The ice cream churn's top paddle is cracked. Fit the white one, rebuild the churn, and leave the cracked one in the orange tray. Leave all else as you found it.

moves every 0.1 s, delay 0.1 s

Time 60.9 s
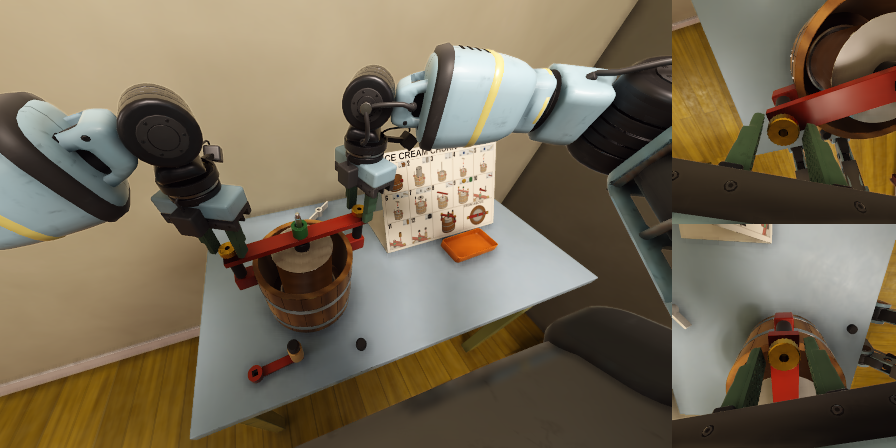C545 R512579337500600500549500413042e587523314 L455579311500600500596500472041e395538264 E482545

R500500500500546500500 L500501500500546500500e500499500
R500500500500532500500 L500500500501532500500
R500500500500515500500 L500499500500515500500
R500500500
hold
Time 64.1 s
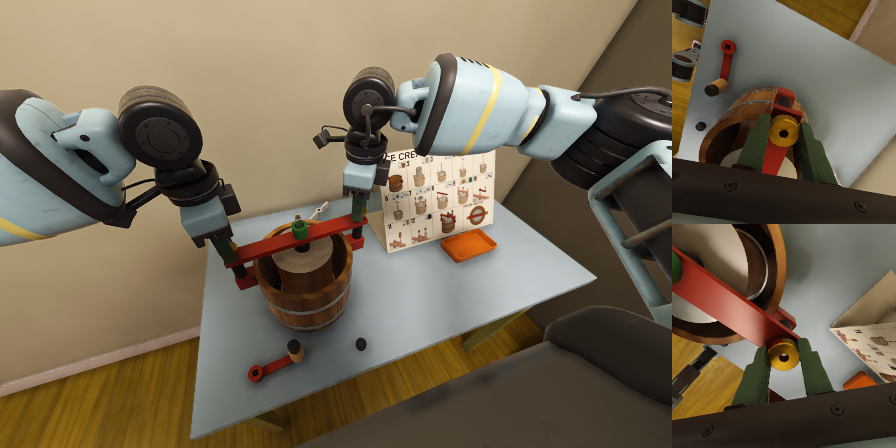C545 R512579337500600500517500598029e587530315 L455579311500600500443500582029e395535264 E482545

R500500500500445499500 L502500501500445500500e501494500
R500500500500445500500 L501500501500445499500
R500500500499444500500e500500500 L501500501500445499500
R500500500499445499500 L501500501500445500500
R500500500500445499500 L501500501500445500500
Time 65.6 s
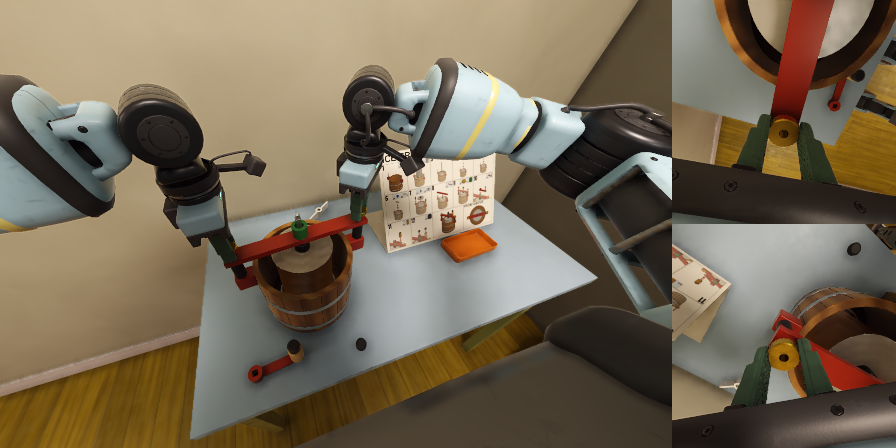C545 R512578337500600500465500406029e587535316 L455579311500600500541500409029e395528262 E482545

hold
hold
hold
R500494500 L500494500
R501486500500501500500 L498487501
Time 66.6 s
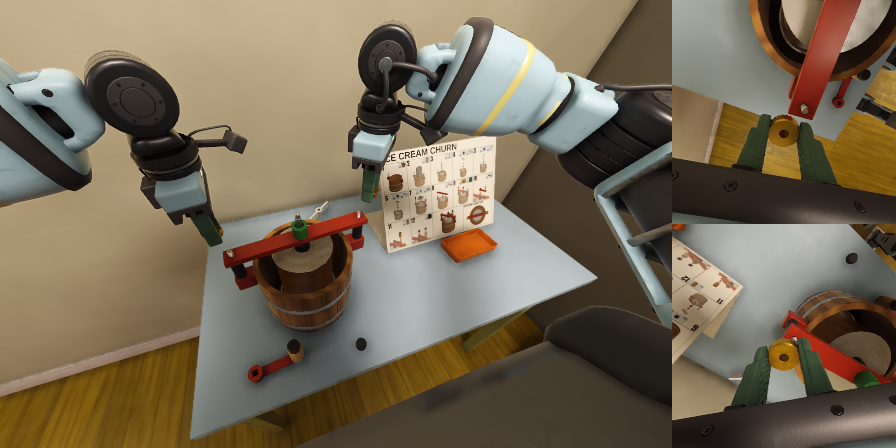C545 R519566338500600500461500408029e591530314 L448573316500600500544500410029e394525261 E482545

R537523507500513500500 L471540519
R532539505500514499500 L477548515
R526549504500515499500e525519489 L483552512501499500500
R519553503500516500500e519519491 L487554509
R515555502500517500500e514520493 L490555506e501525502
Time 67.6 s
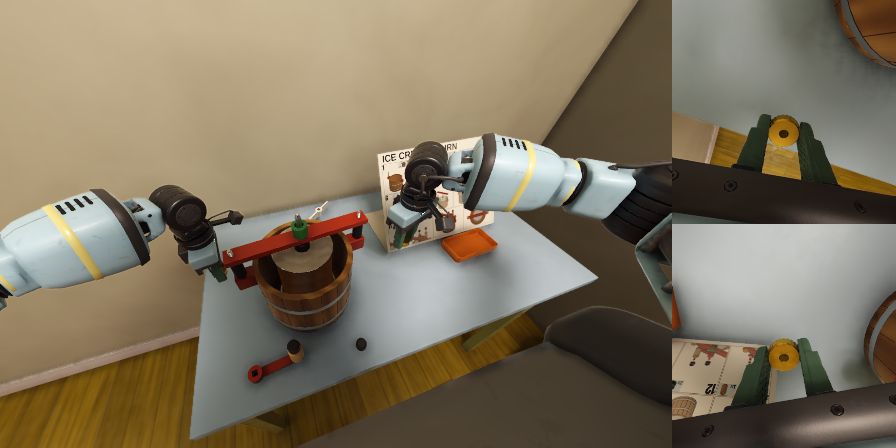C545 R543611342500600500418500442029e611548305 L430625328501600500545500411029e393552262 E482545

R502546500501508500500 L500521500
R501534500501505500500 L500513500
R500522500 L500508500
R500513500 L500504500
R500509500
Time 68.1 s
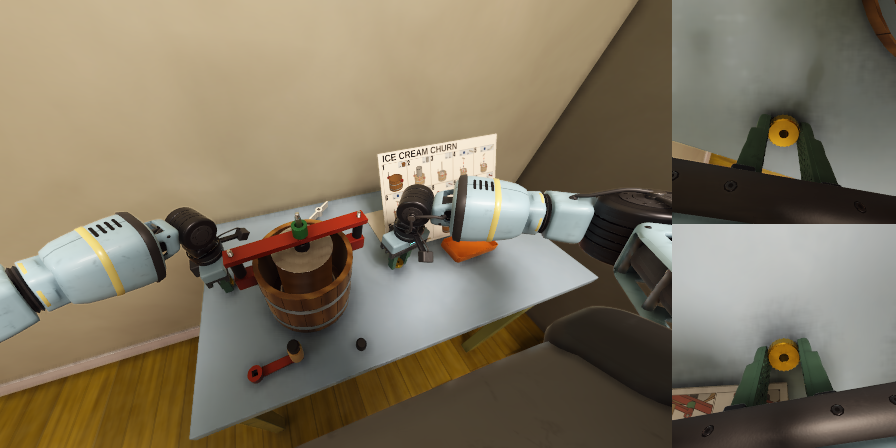C545 R543632342500600500411500454029e609558305 L430636328501600501545500411029e395558262 E482545

R500504500
hold
hold
R500502500
R500503500
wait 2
R500504500500500500519 L500502500499500500520
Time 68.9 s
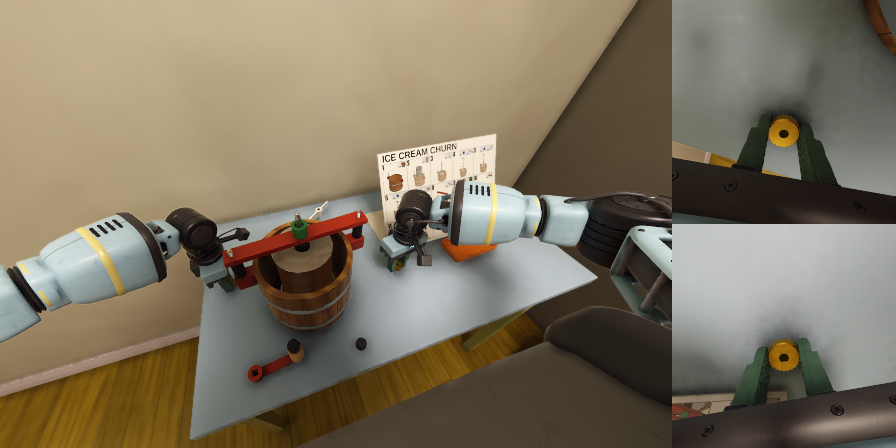C545 R543636342500600500411500454029e608559306 L430636328501600501545500411029e395558263 E482545

hold
hold
hold
R498499500 L500498500
R498494500 L500494500
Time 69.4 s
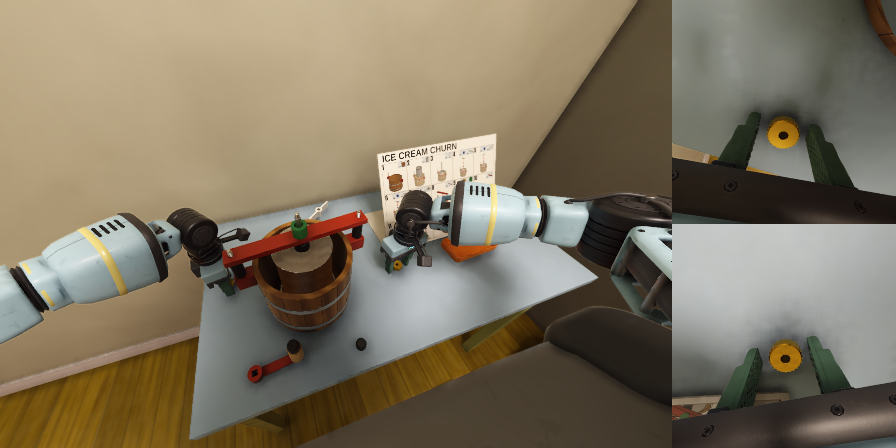C545 R544636342500600500411500454048e608559305 L430637328501600500545500411049e395558263 E482545

R499482500 L500485500501503500500
R500466500500501500500e505483500 L501473499501508500500e495483500
R500452499500502500500e506478500 L502461499500518500500e495476500
R499444498499503500500e505477500 L505452499500532500500
R497441498499504500500e504477500 L509449499500541500500
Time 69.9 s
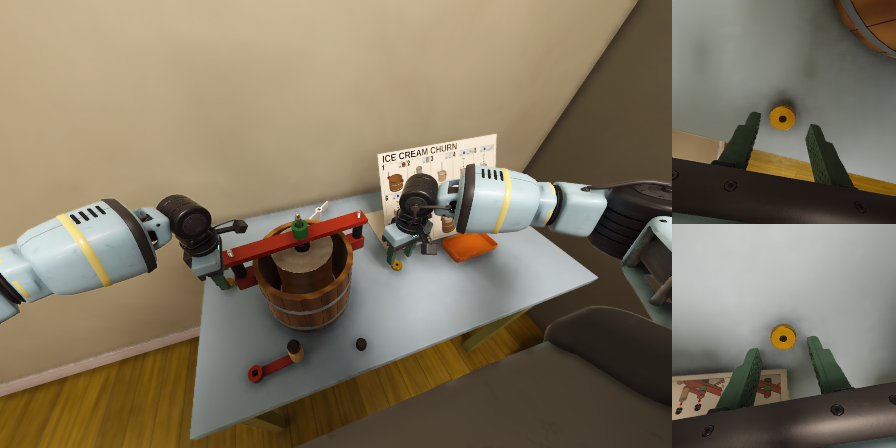C545 R543623342500600501411500455048e610553305 L430625328500600501531500405049e393552262 E482545

R495439497500504500500 L513449499500545500500
R494439495500504500500 L516452499499548500500
R493440494500505500500 L518456499500549501500e508479506
R492440493500505500500 L520460499500548500500e510479507
R491439492499504500500 L522462499500548500500e511482507
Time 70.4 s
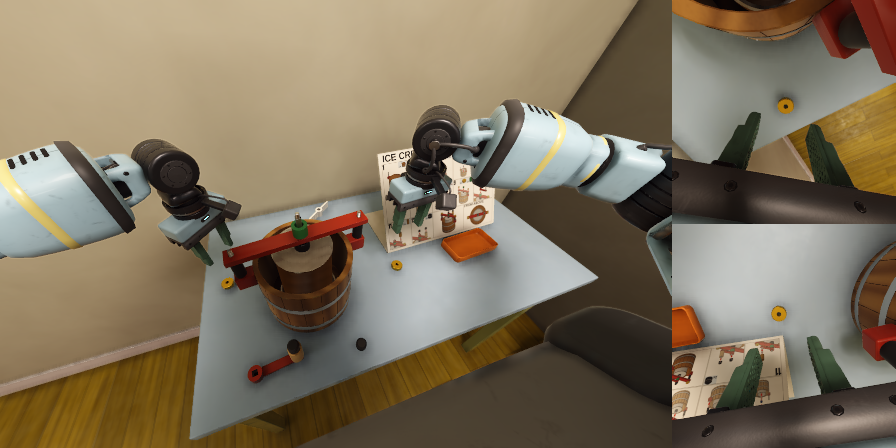C545 R541589340500600500407500462048e611540306 L438598327500600501449501414049e394539263 E482545

R491442492499504500500 L524464498500548500500e513485508
R491444492500504500500 L526465498500548500500e515483508
R493453494e490471500 L528466498500548500500
R496468496500501500500e492473498 L530469498500548500500
R498482498e496481497 L533469498500548501500
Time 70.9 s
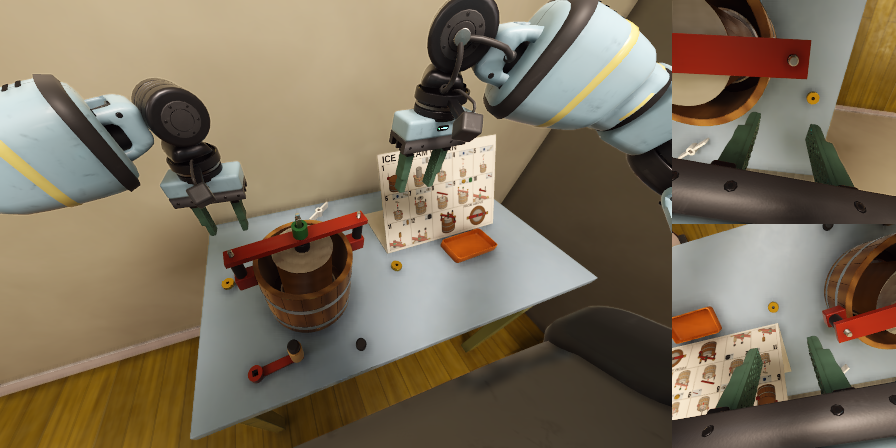C545 R536559336500600500405500469048e605526307 L451579326501600500401501488049e401530267 E482545

R499493500500501500500 L536469498500548501500
L539472498500547500500
L543475498500546500500
R500500500 L543482497500541500500e533490510
L539492497500532500500e529494508
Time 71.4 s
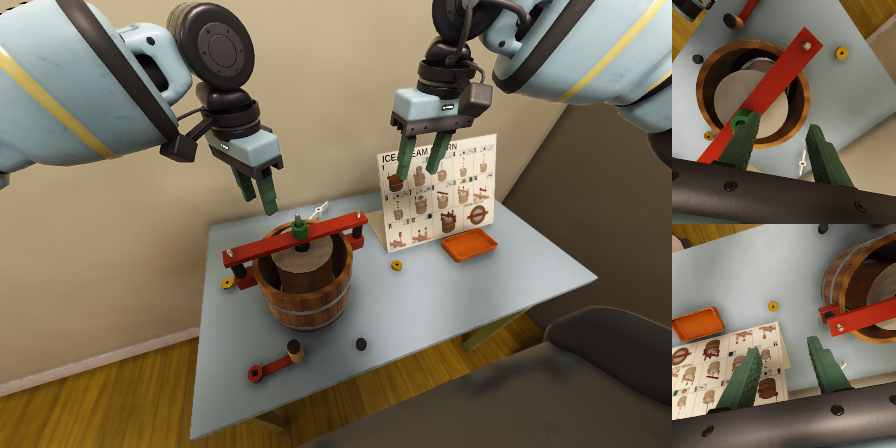C545 R536554335500600500405500470048e604521306 L472562325500600500429500570049e416523273 E482545

L527502498500522500500e520500506
L514510499500513500500
R500500500 L505511500500506500500
hold
hold
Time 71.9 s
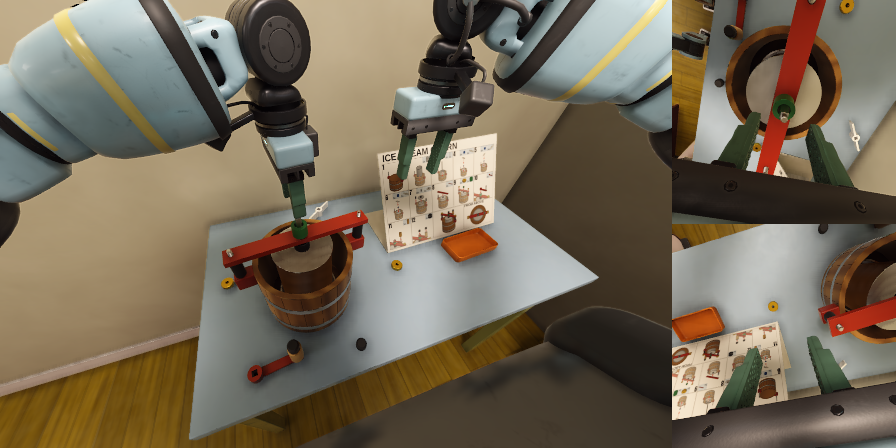C545 R536553335500600500405500470048e605521306 L484563324500600500460500592049e425523276 E482545

hold
L501508500500501499500
L501517501
L500526501500501500500
L500532501
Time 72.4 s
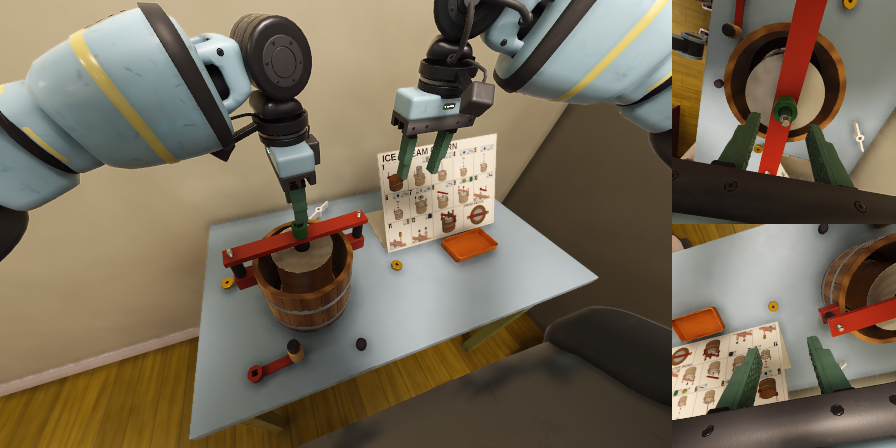C545 R536553335500600500405500470048e605521306 L485567324501600500461500592049e425525277 E482545

L500533500
L500530500e497512501
L500522500
L500514500
hold
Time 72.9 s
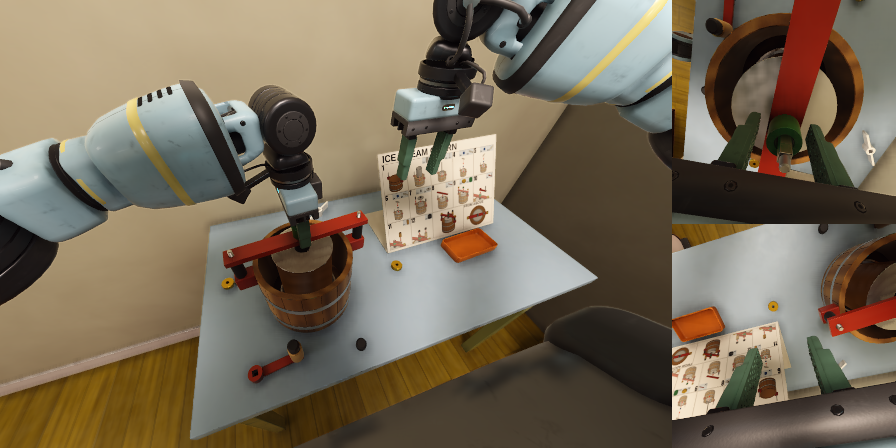C545 R536554335500600500405500470048e605521306 L485583324501600500461500592049e423533278 E482545

L500501500
L500500500
hold
L500500500500500500460
L500500500500500500460
L500500500500500500460
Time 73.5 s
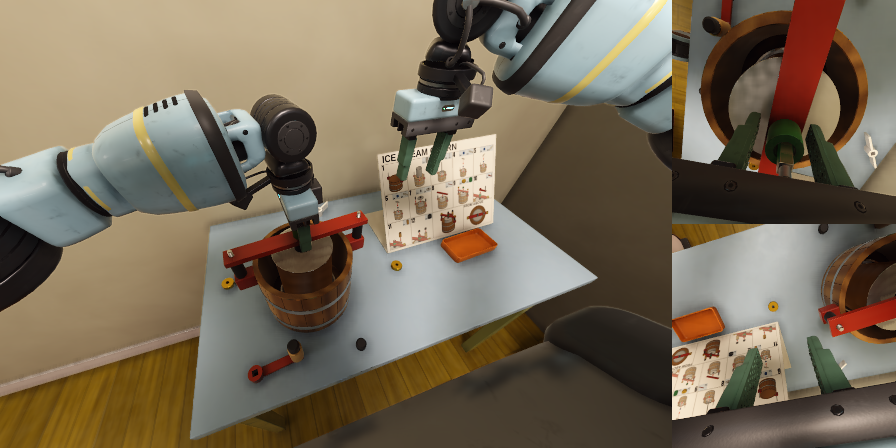C545 R536554335500600500405500470048e605522306 L485585324501600500461500592043e423535278 E482545

L500500500500500500468
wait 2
L500499500
L500496500
L500490500
L500480500
L500473500
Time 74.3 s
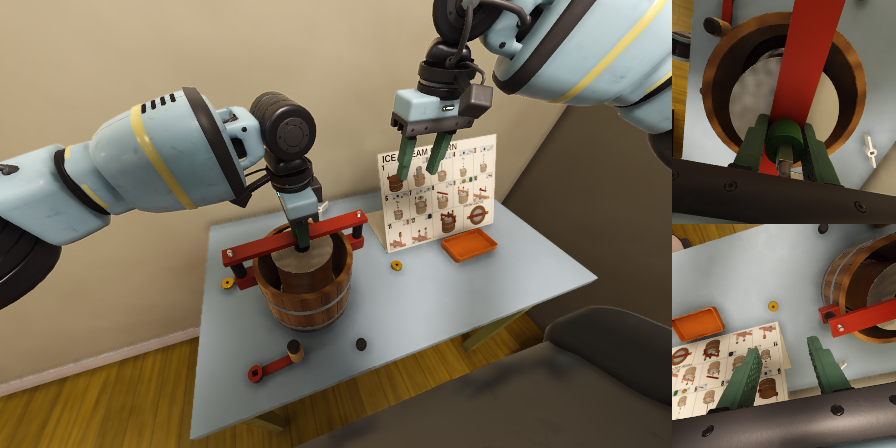C545 R536554335500600500405500470048e605521306 L485583324501600500461500592032e423534277 E482545

L500469500
R499500500 L500469499
R491501498 L499469499500499500500
R481501496 L496470499500498500500e501481496
R465501493 L485474498500496500500
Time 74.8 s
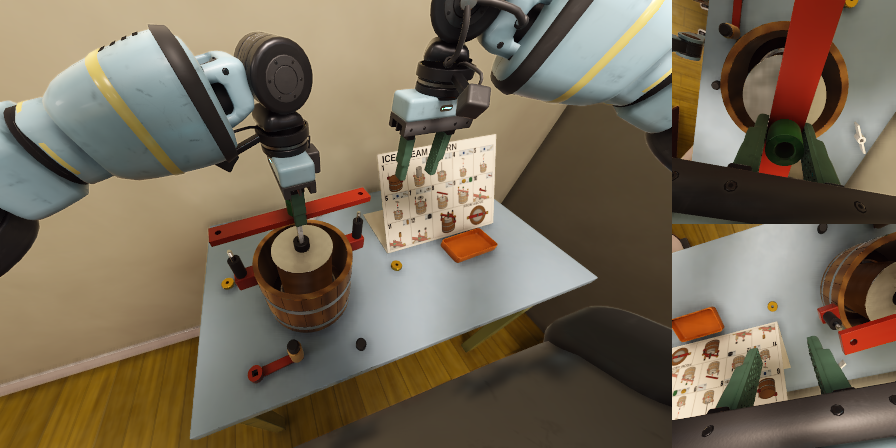C545 R534554335500600500405500470048e603521307 L484568324501600500461500592032e424526277 E482545

R451500490 L470480497500493500500
R443499487 L455489495500489500500
R440498487e450488510 L445496494500485500500
R440499487 L442502493500484500500
R442502487 L442504493500484500500e457504476
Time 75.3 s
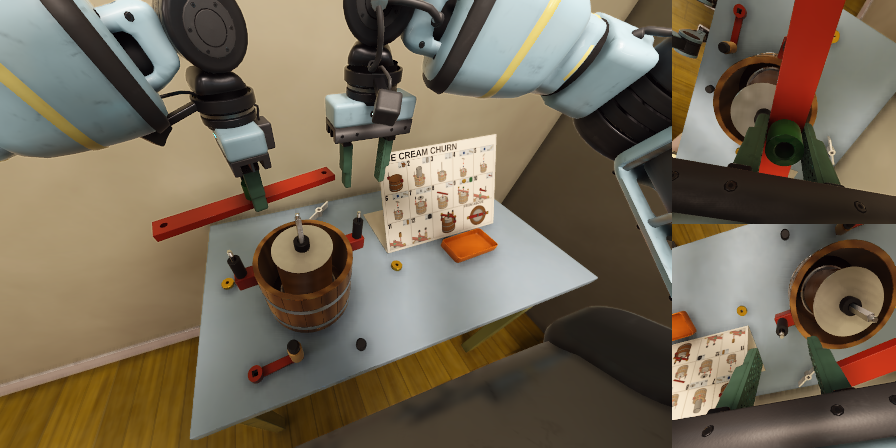C545 R508554329500600500405500470048e582517313 L466559322501600500446500584032e411522271 E482545

R448509489 L444504494500486500500e463503477
R457516491 L449503494500488500500e468505478
R475519495 L463501495499492500500e479503484
R490518498 L477499497499495500500e489500491
R499511499 L491498499500498501500e495499495
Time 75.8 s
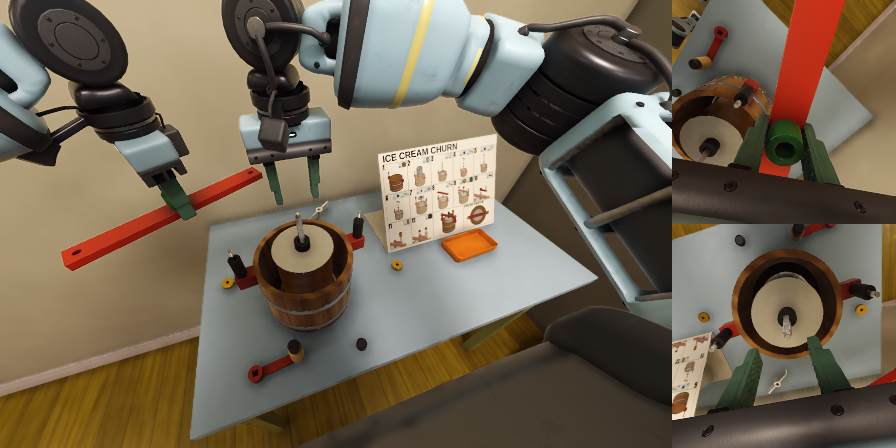C545 R484559324500600500405500470048e560517315 L438561319501600500427501568032e392525259 E482545

L498499500e499499499
R500500500
hold
R500502500
R500509500
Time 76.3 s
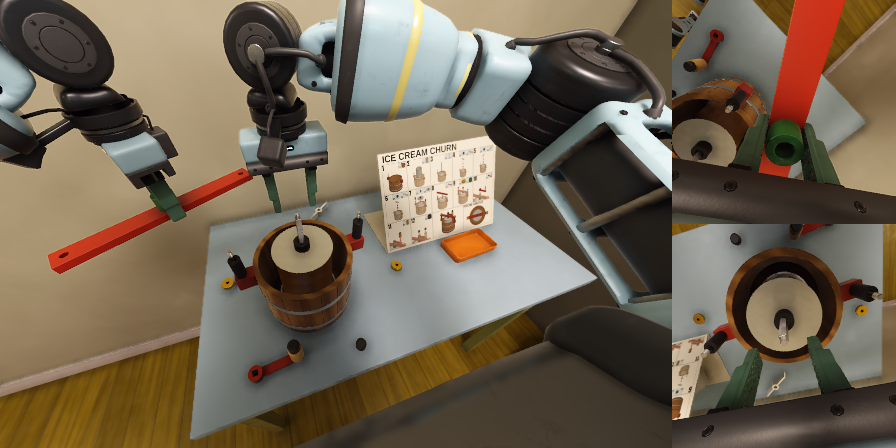C545 R483563324500600500405500470048e559519315 L435562319500600500426500567032e390525258 E482545

R500519499
R499529499
R500536500
R500538500
R500535500
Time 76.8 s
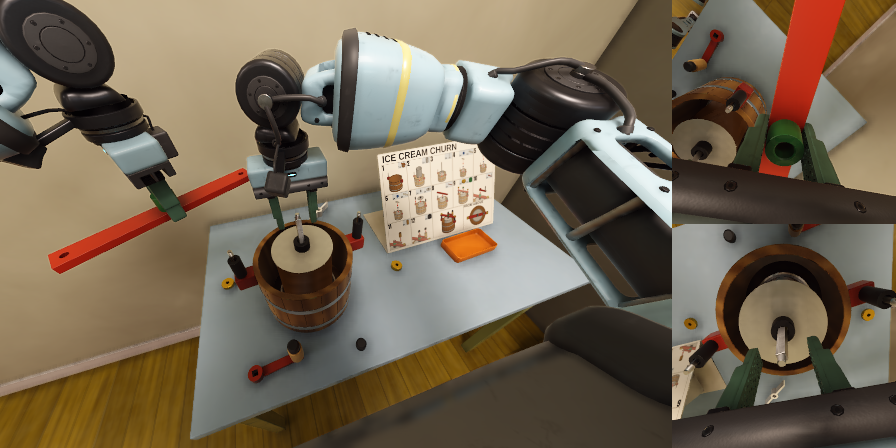C545 R483575323500600500405500470048e560525317 L435562319500600500426500567032e391525258 E482545

R501526500
R500516500
R500507500
R500502500
hold
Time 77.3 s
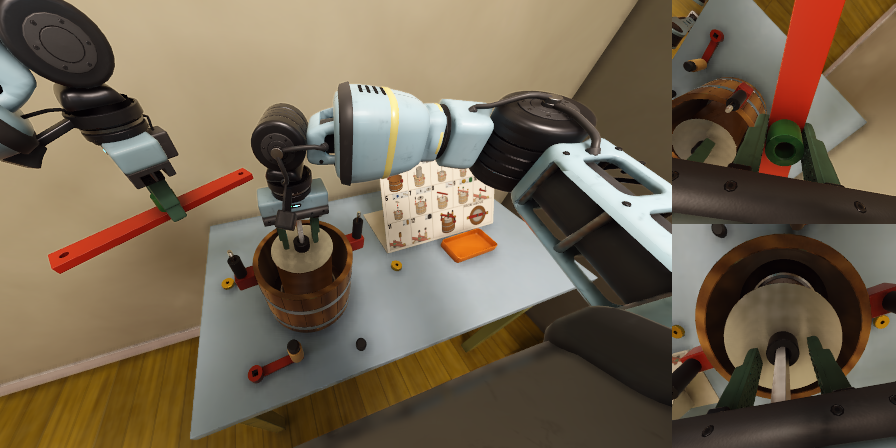C545 R482587323500600500405500470048e560531318 L435562319500600500426500567032e390525258 E482545

hold
R500500500500500500460
R500500500500500500460
R500500499500500500460
hold
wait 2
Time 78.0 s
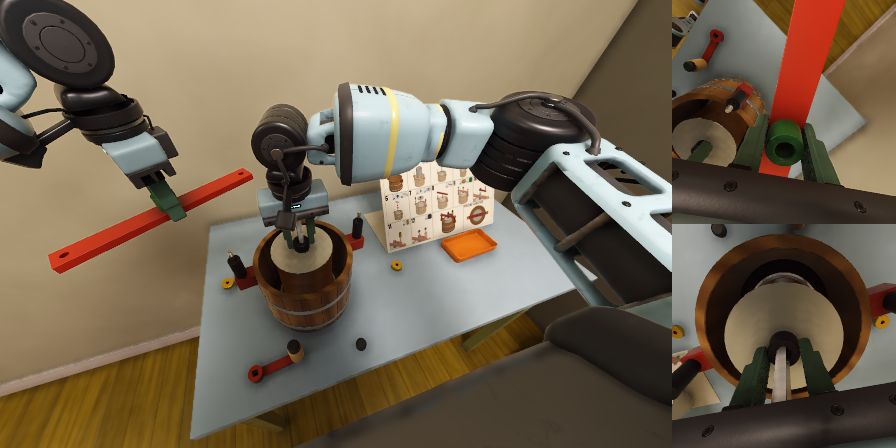C545 R483587323500600500405500470032e560531318 L435562319500600500426500567032e390525258 E482545

R500497500
R500494500
R500485500
R500474500
R500465500e499480496
R500464499e500478495
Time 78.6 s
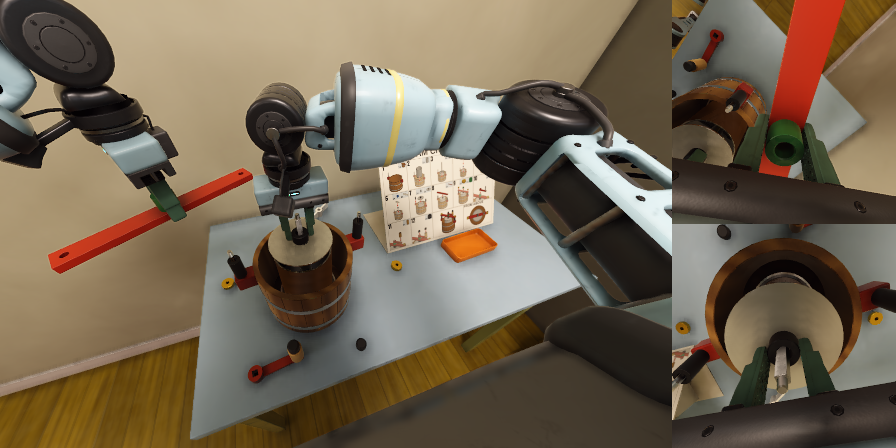C545 R483579323500600500405500470032e560529318 L435562319500600500426500567032e390525258 E482545

R500464499
R500465500
R503465500
R510471498
R522476495
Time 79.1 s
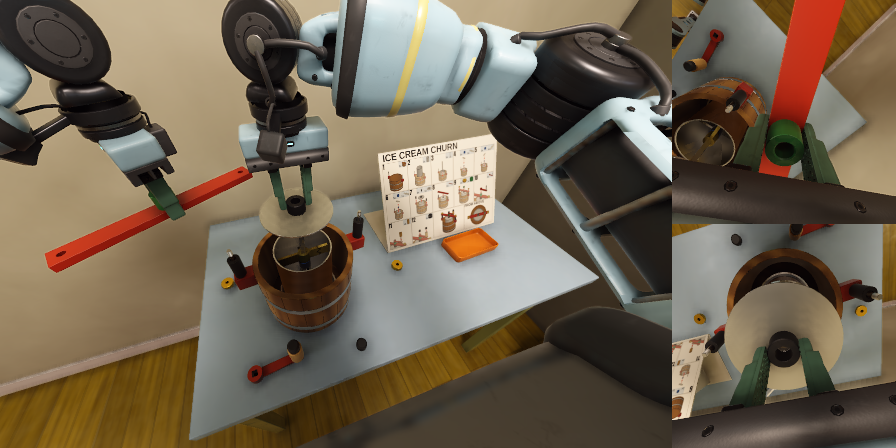C545 R484560323500600500405500470032e560518315 L436561319500600500426500567032e391525258 E482545

R539486493
R551496491
R555508490e555505495
R553519490
R549529490
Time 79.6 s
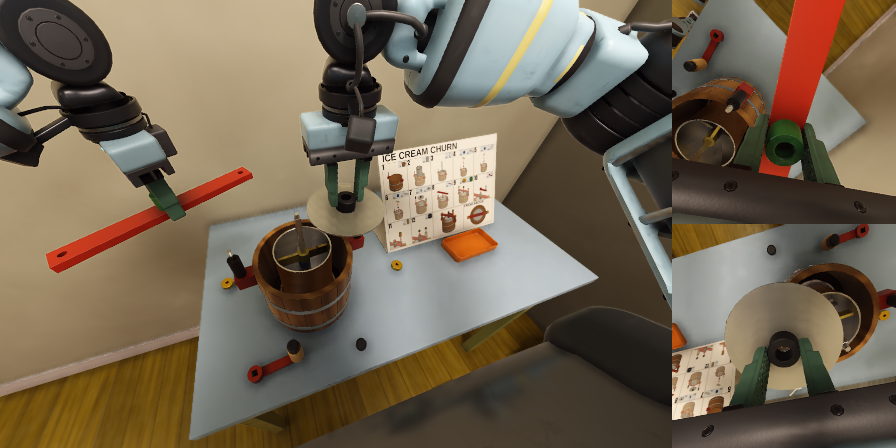C545 R504556319500600501405500470032e581517313 L436561319500600500426500567032e390525258 E482545

R544538491
R538543493
R531547494e531524490
R525551495e527523491
R520554496e521525492 Le500499500
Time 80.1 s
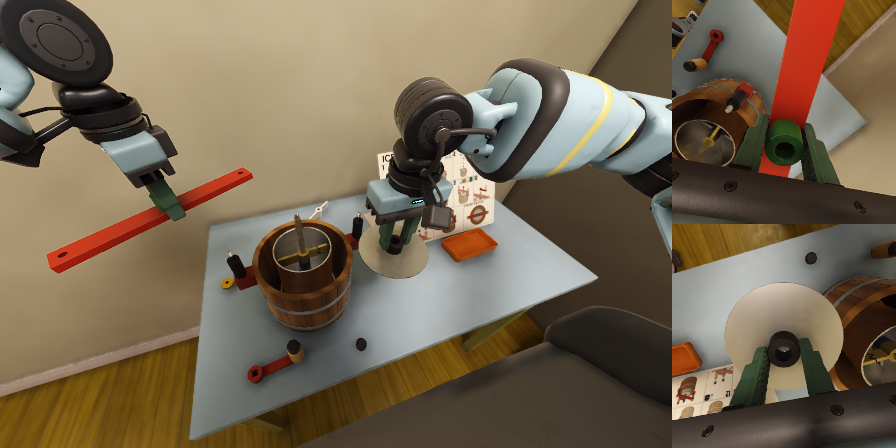C545 R528581315500600500405500470032e604529308 L436561319500600500426500567032e390525258 E482545

R516555497e516524493
R513556497
R509557498
R506555498
R503551499
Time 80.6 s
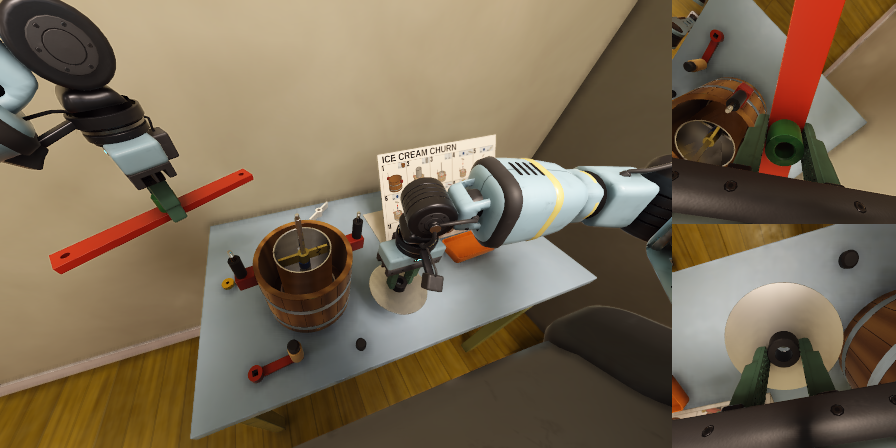C545 R535613314500600500405500470032e612544305 L435562319500600500426500567032e390525258 E482545

R502542499e495516502
R501529500
R500517500500499500500
R500511500
R500506500
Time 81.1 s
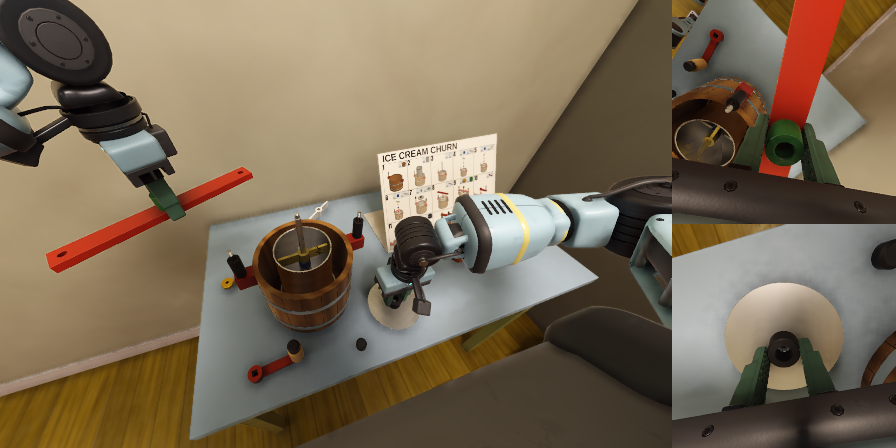C545 R536630314500600500405500469032e610552305 L436561319500600500426500567032e391525258 E482545

hold
R500503500
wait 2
R500504500500500500510
R500504500500500500508
R500503500
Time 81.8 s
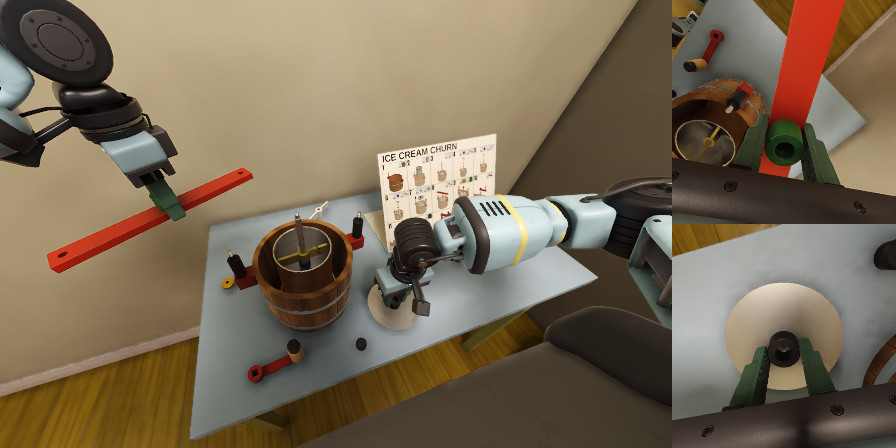C545 R536631314500600500405500469035e610553306 L436561319500600500426500567032e391525258 E482545

L500498500
R500497500
R500493500
R500482500500503500500
R499468500500507500500
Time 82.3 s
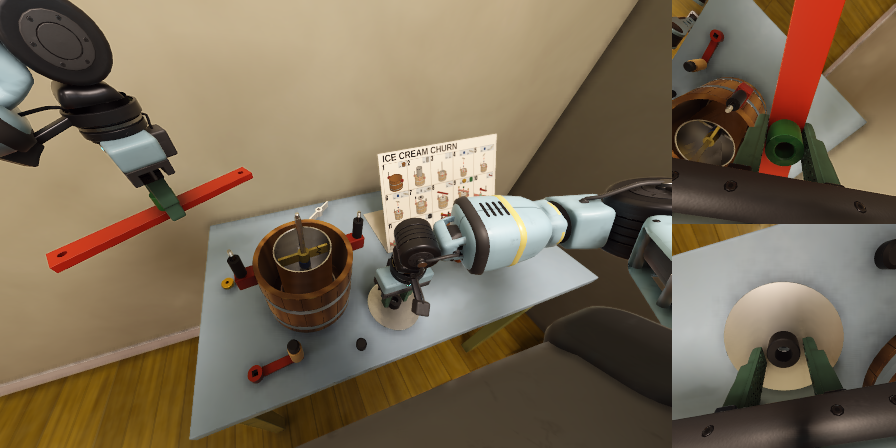C545 R536630314500600500405500469040e610553305 L435561319500600500426500567032e391525258 E482545

R496456501500515500500
R490447503500524500500e496477504
R481445506500532500500e487475509
R472447508500537500500e475475514
R465453510500540500500
